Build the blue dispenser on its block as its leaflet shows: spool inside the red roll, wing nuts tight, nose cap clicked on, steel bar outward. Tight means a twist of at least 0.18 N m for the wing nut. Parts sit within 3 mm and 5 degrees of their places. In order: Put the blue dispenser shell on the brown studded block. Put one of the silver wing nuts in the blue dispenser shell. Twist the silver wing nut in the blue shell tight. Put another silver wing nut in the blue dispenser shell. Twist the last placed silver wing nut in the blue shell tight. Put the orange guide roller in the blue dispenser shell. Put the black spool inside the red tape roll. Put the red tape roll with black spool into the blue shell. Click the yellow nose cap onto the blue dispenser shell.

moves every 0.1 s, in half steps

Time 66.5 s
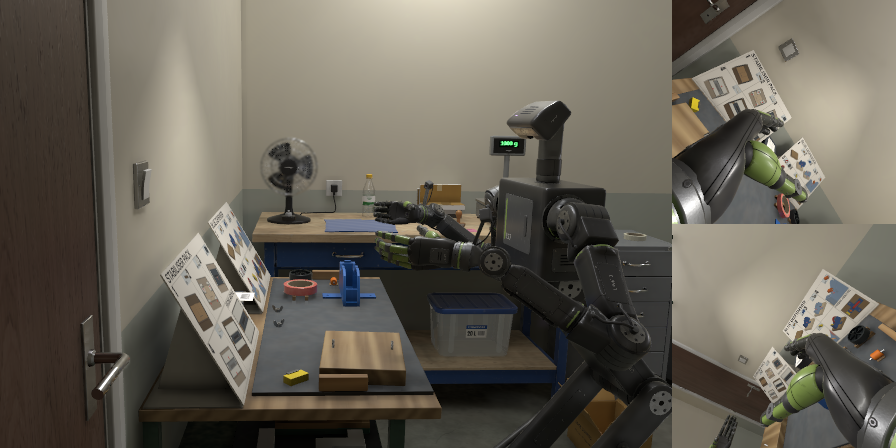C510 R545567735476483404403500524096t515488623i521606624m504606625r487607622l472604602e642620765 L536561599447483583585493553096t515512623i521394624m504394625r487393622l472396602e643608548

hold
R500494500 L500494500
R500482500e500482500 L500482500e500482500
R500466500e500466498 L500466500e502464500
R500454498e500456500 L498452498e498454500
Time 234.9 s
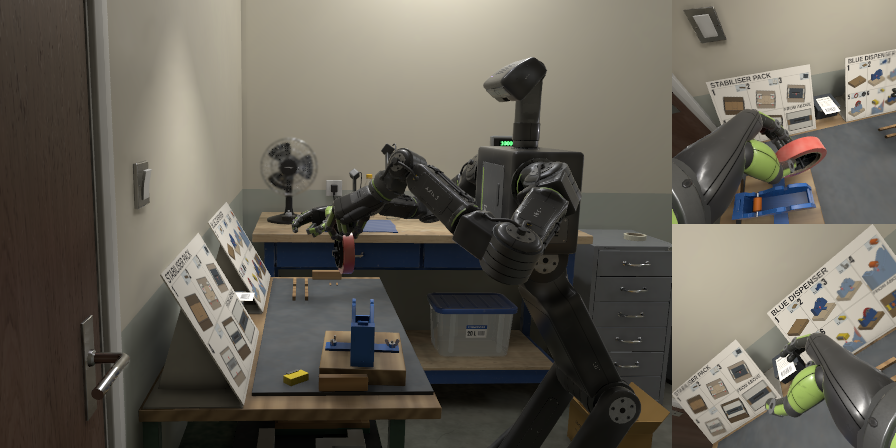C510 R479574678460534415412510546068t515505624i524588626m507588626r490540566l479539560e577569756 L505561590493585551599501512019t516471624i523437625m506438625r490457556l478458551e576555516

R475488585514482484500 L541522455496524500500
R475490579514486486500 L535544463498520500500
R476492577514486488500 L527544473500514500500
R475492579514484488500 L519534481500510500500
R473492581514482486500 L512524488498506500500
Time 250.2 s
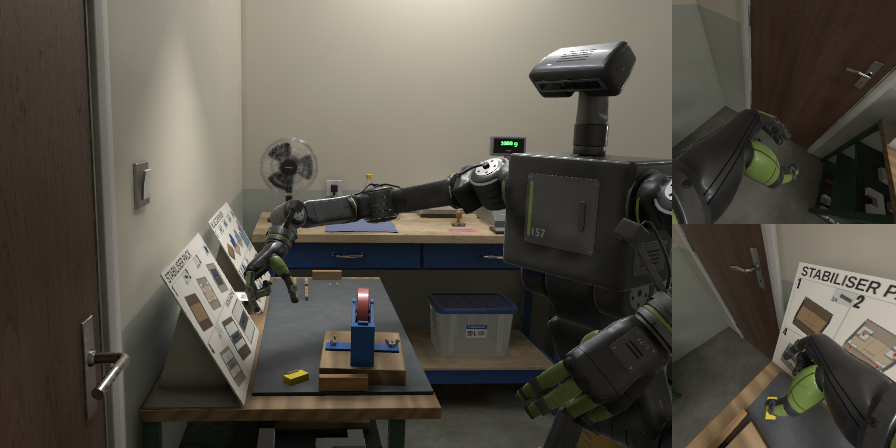C510 R468595560537580452413510451046t515504625i515588626m506544574r490540566l479539560e527553648 L559574417455567559568484571040t515480624i524426625m506426625r490460566l479461560e666555438

R537560497514476520500t500514499i500487499m500500498r500500498l500501498 L497484424517480503500
R537566497514476520500t500499500i500503500m500500501r500500501l501500501 L498488450511484504500
R535576495513476522500t500496500 L498492476
R533580496511478521500e503518495 L501496494
R527566498507482516500
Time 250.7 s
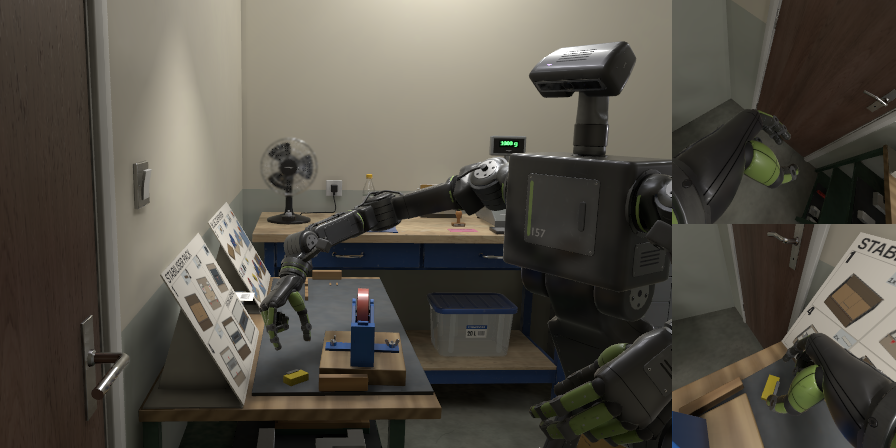C510 R477615559529591470425502433040t515509624i515585626m506544574r490540566l479539559e529558648 L558571405446560559560478577040t515480624i524426625m506426625r490460566l479461560e661556437

R517544499504488509500
R509524501501494505500
R503508502501498503500
R503502502
hold
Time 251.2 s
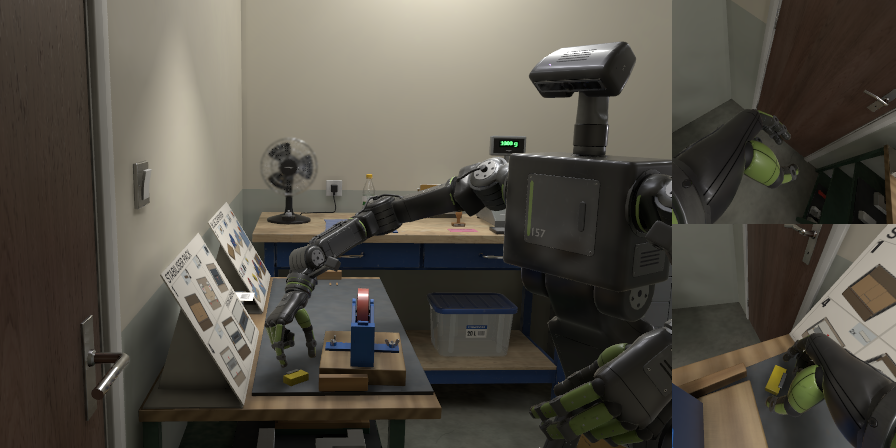C510 R480622559527593474430500429041t515508624i515585626m506544574r490540566l479539560e529560647 L558571405446560559560478577040t515480624i524426625m506426625r490460566l479461560e661556437

hold
hold
R499516497500504500500
R497534493500508500500
R499536495
R498526499
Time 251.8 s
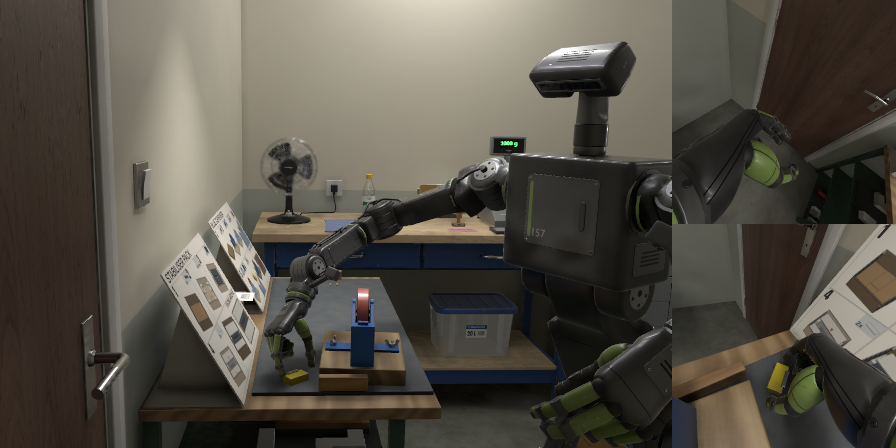C510 R479628558526593473427500431041t515508624i515585626m506544574r490540566l479539560e529563645 L558571405446561559560478577040t515480624i524426625m506426625r490460566l479461560e661556437

R500516500
R502506501
hold
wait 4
R501496503
hold
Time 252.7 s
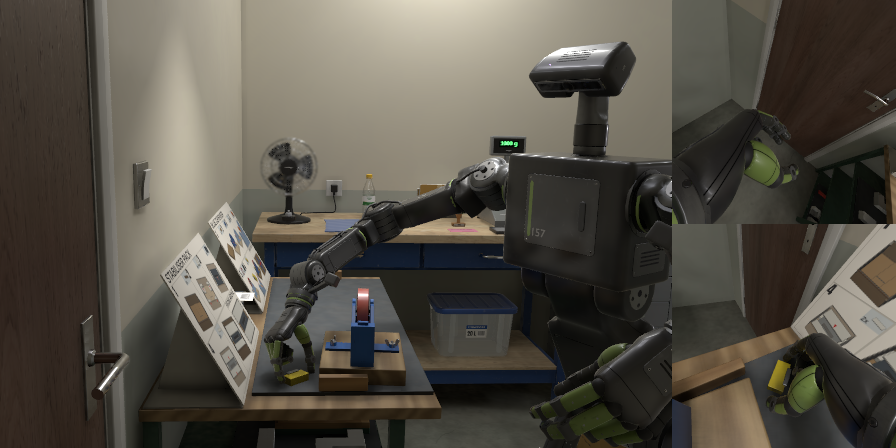C510 R479631557526593473427500431041t515508624i515585626m506544574r490540566l479539560e529564645 L558571405446560559560478577040t515480624i524426625m506426625r490460566l479461560e661556437

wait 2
Rt500506500i500496500
hold
Ri500496500
Rt500504500i500495500
Rt500503500
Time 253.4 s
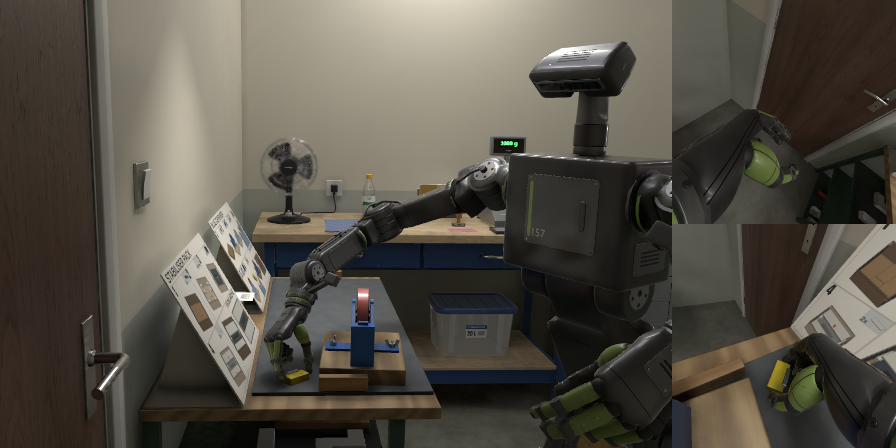C510 R479630558526593473427500431032t515514624i516579626m506544574r490540566l479539560e529564645 L558571405446560559560478577040t515480624i524426625m506426625r490460566l479461560e661556437

Rt500503500i500495500
Rt500503500i500495500
Rt500499500i500499500
Rt500507499i500493499m500500499r500500499l500500499
Rt501515498i501486497m500500497r500500497l500500498
Rt502521496i502480496l500500497
Rm500500497r500500497
Rt501521496i502480496m500500497r500500497l501501497
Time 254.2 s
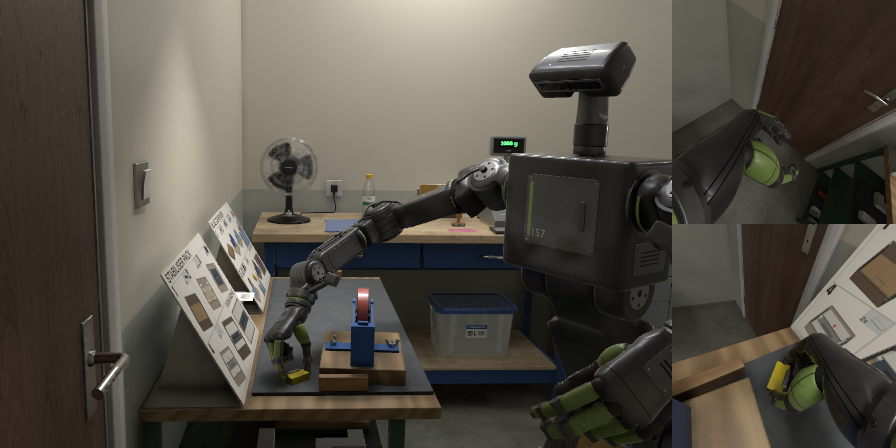C510 R479630558526593473427500431027t515517624i515576625m506544571r490540563l479539557e529564645 L558571405446560559560478577040t515480624i524426625m506426625r490460566l479461560e661556437

Rm500500497r500500497
Rm500500497r500500497l501501498
Rt502521496m500500497r500500497l500500498
hold
R502482501500498500500m500500497r500501497l500500498
R504456500500492500500
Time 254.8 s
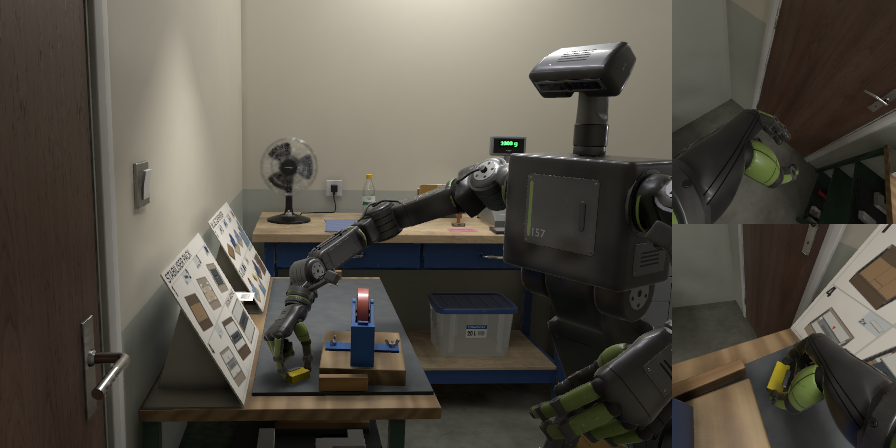C510 R479628557526593473428500430027t515517624i515575625m506544565r490540558l479540553e529563645 L558571405446560559560478577040t515480624i524426625m506426625r490460566l479461560e661556437

R509440501500484500500
R515444502500472500500m500501498r499501499l500501499
R517452499500464500500
R517460499500462500500
R517462499500464500500r500502499l500501499
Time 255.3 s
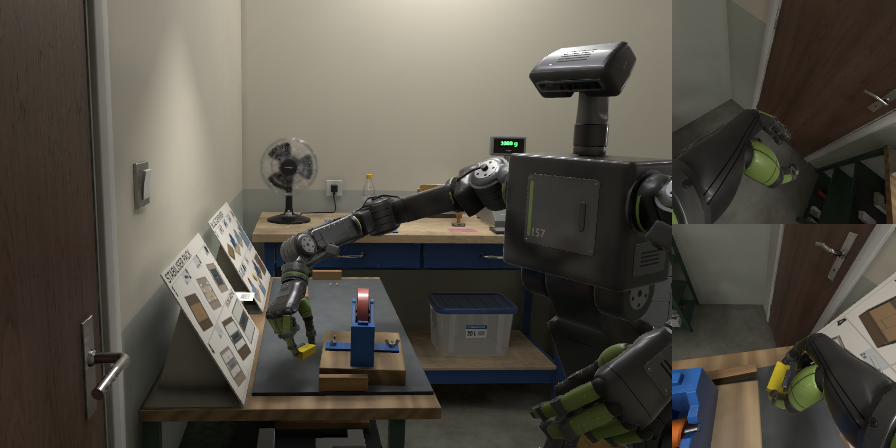C510 R483615558533593482451500413028t515517624i515575625m506545563r490541557l478541551e527560645 L558571405446560559560478577040t515480624i524426625m506426625r490460566l479461560e661556437

R519462500500464500500
R520462498498462499500
R521466501500462500500
R519468500500464500500
R519468500500464500500e482494471
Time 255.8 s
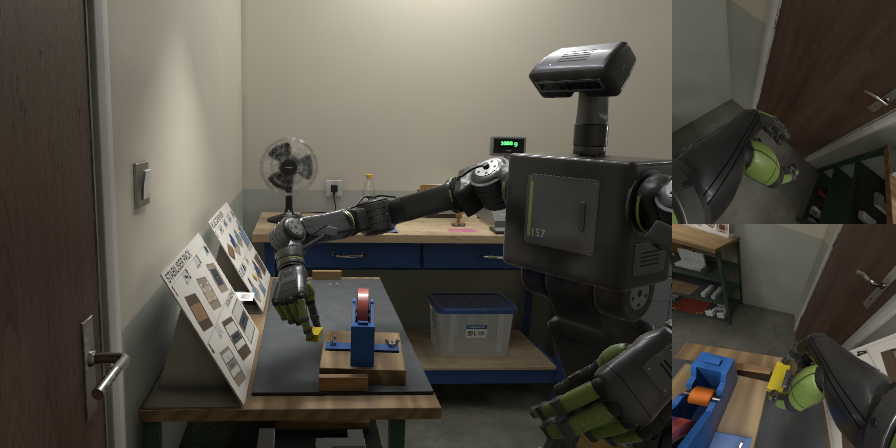C510 R488606557537593494484500401028t515517624i515575625m506545563r490543556l478542551e524560640 L558571405446560559560478577040t515480624i524426625m506426625r490460566l479461560e661556437

R520468498500464500500e481490470
R520468498500462500500
R522470499501462498500
R522470499501464498500
R519468500500464500500
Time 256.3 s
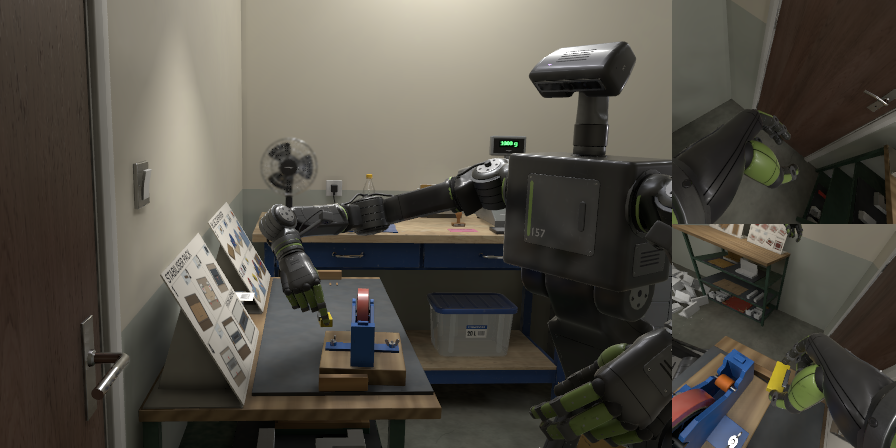C510 R493598557537593507519500402028t515517624i515575625m506545563r490543556l478542551e520558632 L558571405446560559560478577040t515480624i524426625m506426625r490460566l479461560e661556437

R519468500500464500500
R522468499500464500500
R522470499500464500500
R522470499500462500500
R521470501500462500500
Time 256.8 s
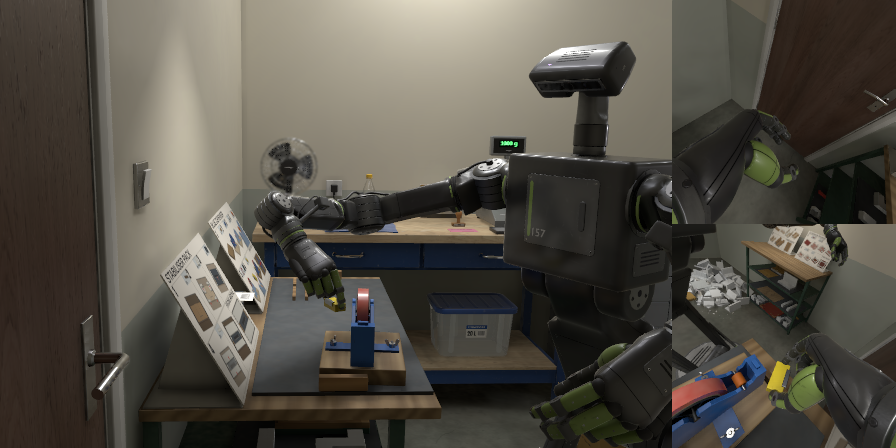C510 R498590557532593519552500414028t515517624i515575625m506545563r490543556l478542551e516556623 L558571405446560559560478577040t515480624i524426625m506426625r490460566l479461560e661556437

R521470501500464500500
R522468499500464500500e487478467
R522468499500462500500e486468468
R522468499500462500500e487464471
R521476501501464498500e489464472
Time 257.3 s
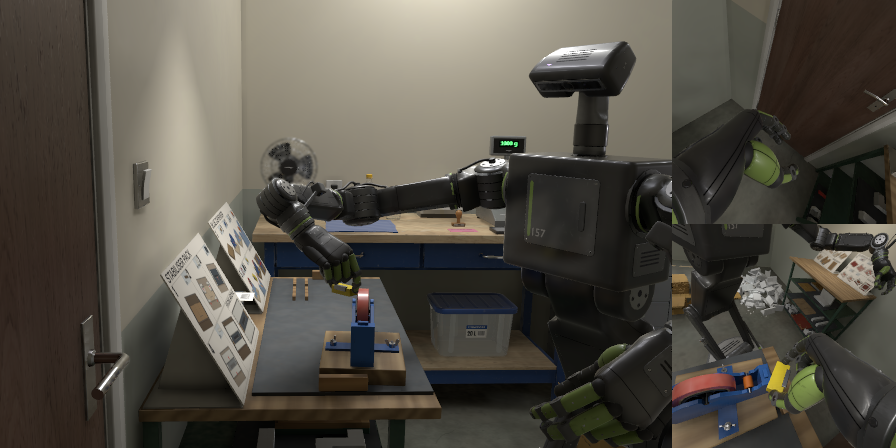C510 R503582557523593530578500438028t515517624i515575625m506545563r490543556l478542551e513549616 L558571405446560559560478577040t515480624i524426625m506426625r490460566l479461560e661556437

R522482502501464498500e491464476
R522494502500464500500e493468477
R522508502500464500500e494474475
R522520499500464500500e497480477
R521532501500464500500e497482475
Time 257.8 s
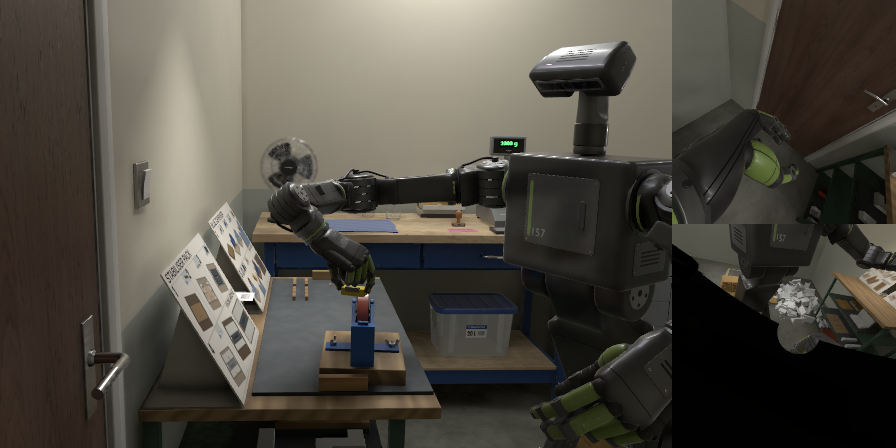C510 R508584557512592537595500468028t515517624i515575625m506545563r490543556l478542551e511541610 L558571405446560559560478577040t515480624i524426625m506426625r490460566l479461560e661556437

R522540502500464500500e498486476
R522544502500462500500e499488474
R518536501499468502500e499490474
R513526501500478500500e500498481
R508514502498488499500 Le497500498
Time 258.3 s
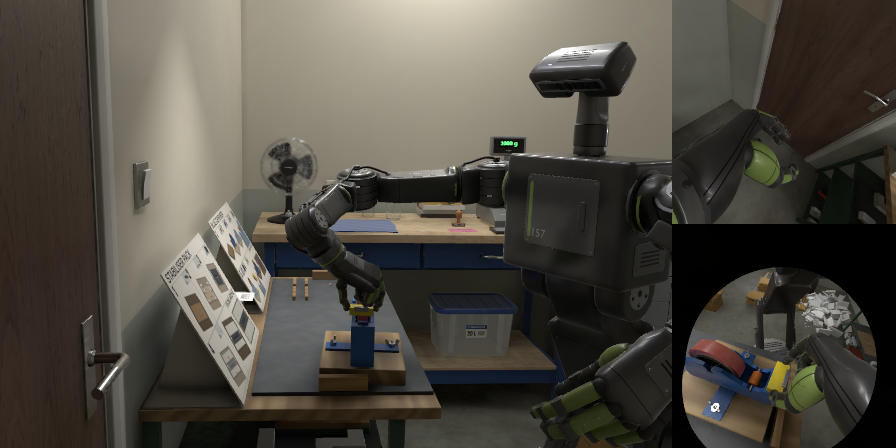C510 R512594557502592539600500495028t515517624i515575625m506545563r490543556l478542551e511538605 L558572405447560559560478577040t515480624i524426625m506426625r490460566l479461560e661556437

L501498505501500498500
R502498504499498502500t501521496
L501502503
hold
hold
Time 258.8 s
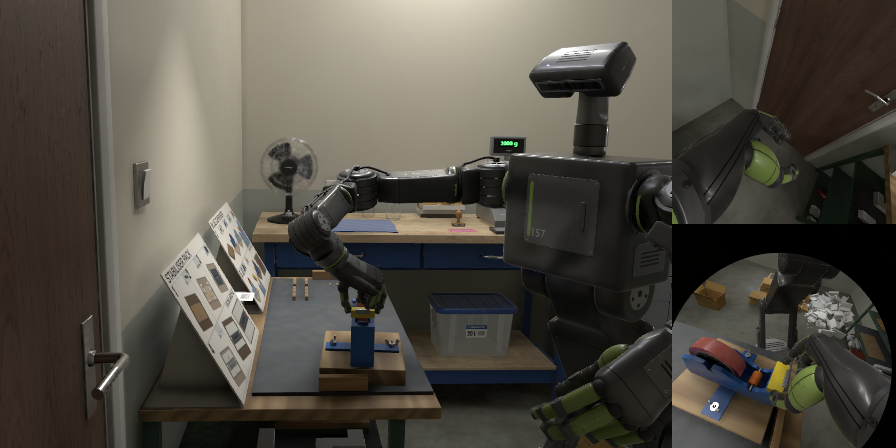C510 R512594557501592539600500497028t514517624i515575625m506545563r490543556l478542551e511538604 L558571405447560559560478577040t515480624i524426625m506426625r490460566l479461560e661556437

hold
R501500503
R501504505502502501500
R501506505503502502500
R503508507503502502500
R502508504
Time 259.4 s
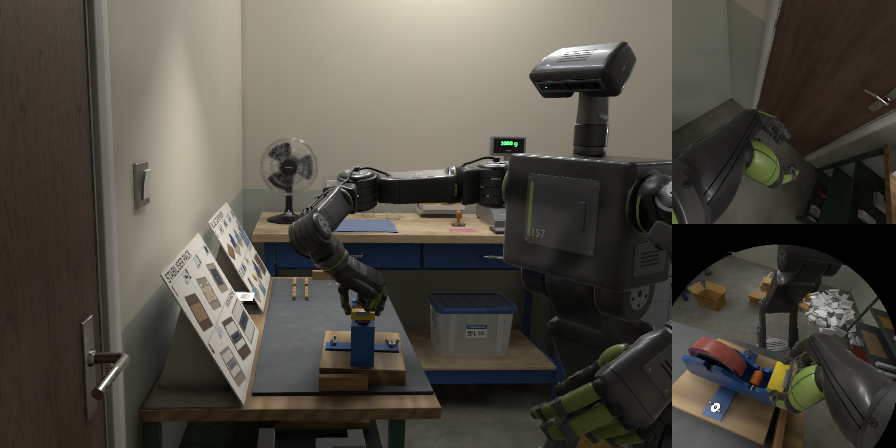C510 R513595557500591541600502496028t514517624i515575625m506545563r490543556l478542551e511538604 L558571405447560559560478577040t515480624i524426625m506426625r490460566l479461560e661556437

R502508504
R501510503
R500510504
R501508503
R501508503
